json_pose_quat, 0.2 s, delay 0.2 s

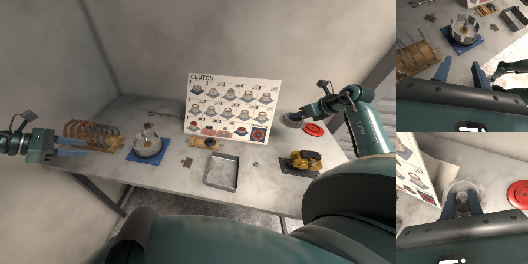R 444 -604 146, 62 3 -79, 5 -100 1, 26. L 540 248 153, 20 -74 -64, -97 -26 0, 45. Base. Head -19 44. Camera 107 -27 534, 68 -24 -69, -33 -94 0
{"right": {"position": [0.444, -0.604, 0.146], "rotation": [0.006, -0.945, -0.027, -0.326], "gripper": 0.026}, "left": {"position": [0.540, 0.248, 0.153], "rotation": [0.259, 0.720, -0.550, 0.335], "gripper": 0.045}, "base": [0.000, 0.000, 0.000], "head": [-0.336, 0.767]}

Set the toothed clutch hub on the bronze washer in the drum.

{"right": {"position": [0.390, -0.523, 0.178], "rotation": [0.019, -0.944, -0.055, -0.325], "gripper": 0.000}, "head": [-0.335, 0.766]}
